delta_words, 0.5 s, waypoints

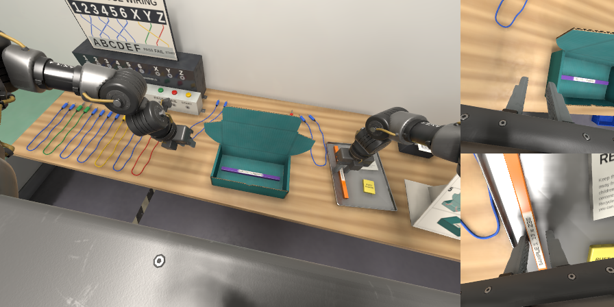R 452 724 375, 0 100 0, 99 0 -11, 28. L -146 563 392, 27 92 29, 94 -20 -26, 30. Base. Camera 742, 0 85 53, 100 0 0

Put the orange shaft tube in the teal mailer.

R up 1 tipaway 0 close 28 L right 0 B500500500
